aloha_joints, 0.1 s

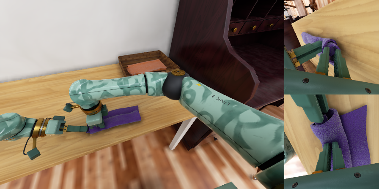R joints 95 -6 -91 78 114 -105 23, 473 103 806, 0 1 -100, 100 6 0, 6. L joints 105 65 -120 110 157 -40 166, 465 178 812, 4 -82 -58, 41 54 -73, 12. Torso joints 205. Base. Head -14 46. Camera 205 -20 1238, 68 -17 -72, -25 -97 0
[1.840, 1.140, -2.091, 1.924, 2.733, -0.702, 2.904, 0.11, 1.663, -0.097, -1.596, 1.359, 1.998, -1.833, 0.409, 0.06, 0.205, 0.000, 0.000, 0.000, -0.250, 0.799]

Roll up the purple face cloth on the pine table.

[1.832, 1.167, -2.080, 1.913, 2.751, -0.742, 2.882, 0.11, 1.660, -0.097, -1.598, 1.357, 1.997, -1.833, 0.408, 0.07, 0.204, 0.000, 0.000, 0.000, -0.248, 0.799]
